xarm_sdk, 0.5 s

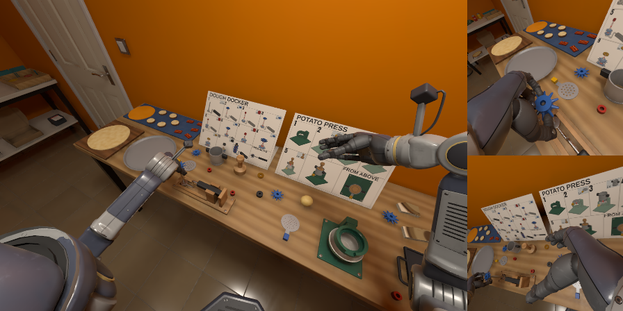R 486 -149 373, 5 86 -50, 88 -27 -38, 96, tips 15 -12 123, 21 106 124, 4 106 125, -13 107 122, -28 104 102. L 537 331 128, 33 -17 -93, -57 -82 -5, 23, tips 16 -21 106, 16 -73 108, 6 -45 63, -10 -43 56, -22 -42 51. Base. Head 11 46. Camera 113 16 693, 68 14 -72, 20 -98 0
right.set_servo_cartesian([486.4, -149.0, 373.0, -142.9, -50.9, 42.3])
right.set_gripper_position(850)
right.move_thumb(14.9, -12.0, 123.1)
right.move_index(21.1, 105.6, 124.2)
right.move_middle(3.9, 106.3, 125.3)
right.move_ring(-12.6, 106.7, 121.6)
right.move_little(-28.1, 104.3, 102.2)
left.set_servo_cartesian([536.9, 331.0, 128.3, -176.8, -21.8, -35.7])
left.set_gripper_position(204)
left.move_thumb(16.2, -21.0, 106.4)
left.move_index(16.5, -73.2, 107.6)
left.move_middle(6.1, -45.0, 62.9)
left.move_ring(-10.1, -42.9, 55.9)
left.move_little(-22.0, -42.2, 50.8)
base.move(0.0, 0.0, 0.0)
head.move(11.5, 45.7)

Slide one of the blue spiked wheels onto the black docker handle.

right.set_servo_cartesian([486.2, -149.0, 373.1, -142.9, -51.0, 42.3])
left.set_servo_cartesian([536.3, 330.8, 80.1, -176.8, -21.9, -35.8])
left.set_gripper_position(60)
left.move_thumb(17.0, -27.7, 104.2)
left.move_index(17.5, -65.5, 105.2)
left.move_middle(6.1, -45.1, 62.9)
left.move_ring(-10.4, -42.3, 56.1)
left.move_little(-21.6, -42.2, 50.7)
base.move(-0.1, 0.1, 0.0)
